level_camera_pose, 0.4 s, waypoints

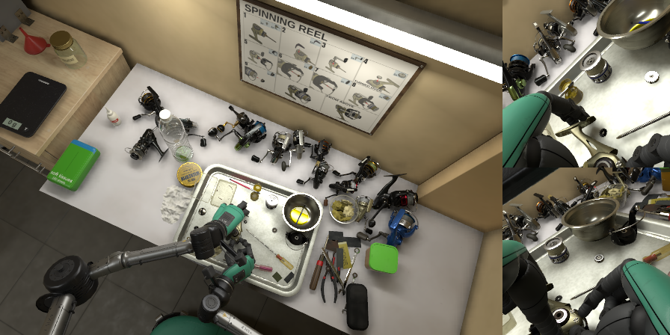R -39 1012 147, -18 61 77, 98 3 20, 3, tips 16 34 124, 16 60 125, 7 44 70, -10 41 62, -21 40 56. L -43 1012 204, 3 100 3, -54 4 -84, 82, tips 15 1 126, 22 -95 127, 5 -97 126, -10 -43 56, -22 -41 51. Base. Camera 1039, 0 93 36, 100 0 0
R490753287482561577598503520003t500500500i500500500m500500500r500500500l500500500 L489753301503600503446504416082t500500500i500500500m500500500r500500500l500500500 B500500500

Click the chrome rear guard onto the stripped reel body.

R491751286482562576598504521000t499506498i500494498r500499501 L489754301503600502446504416068t503463500i499523501m500521499l501501501
